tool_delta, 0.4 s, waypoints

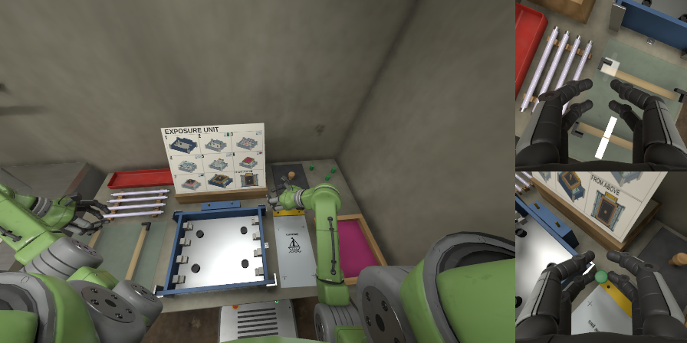R 66 614 364, -51 72 46, 66 -1 75, 16, tips 18 -16 146, 18 16 147, -18 17 147, -18 -17 147. L -569 600 261, 38 91 18, 43 0 -90, 25, tips 18 21 146, 18 -20 146, -18 -20 146, -18 20 146. Base. Camera 769, 0 78 63, 100 0 0

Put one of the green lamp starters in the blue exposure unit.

R519401510517501483499t500500500i500500500m500496498r500504498 L500500500500500499501t500500500i500500500m500500500r500500500 B500500500
